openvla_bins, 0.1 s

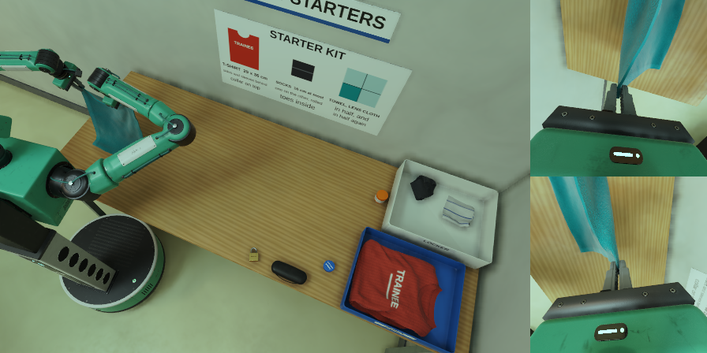R -605 -318 1471, 8 22 97, 37 -91 18, 4. L -831 -402 1514, 9 24 97, -39 90 -19, 8. Base. Camera 2303, 3 -48 -88

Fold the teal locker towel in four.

131 125 136 126 127 128 0 130 126 135 126 127 129 14 128 128 128
